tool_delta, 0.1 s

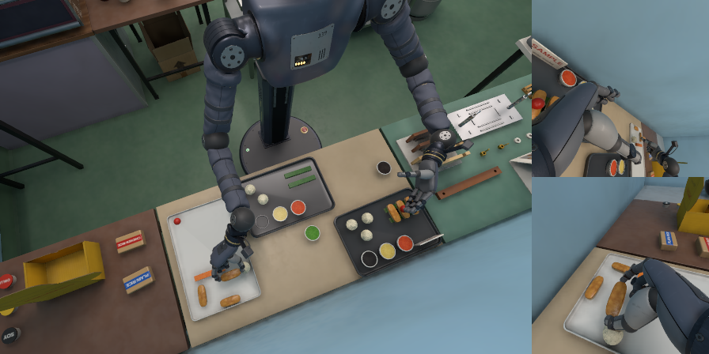R -129 959 -25, 22 81 -55, -93 -1 -37, 43, tips 15 7 124, 15 87 125, 6 44 66, -10 40 59, -21 40 53. L 422 819 214, -92 -9 -39, -33 -36 87, 96, tips 15 12 123, 21 -106 124, 4 -106 125, -13 -107 122, -28 -104 102. Base. Camera 1041, -1 95 31, 100 1 0

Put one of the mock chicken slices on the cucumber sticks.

R478456485511500485485t500508500i501493500m500501498r500501499l500500500 L500500500500500500500 B500500500
